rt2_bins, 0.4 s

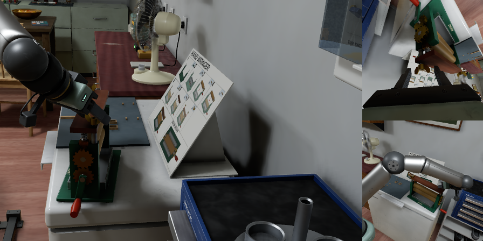R 507 -388 218, 54 51 -68, -69 73 0, 60. Base. Camera 489 -1316 563, 21 91 -36, 98 -21 6

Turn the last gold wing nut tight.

0 136 135 129 51 203 113 117 128 128 128
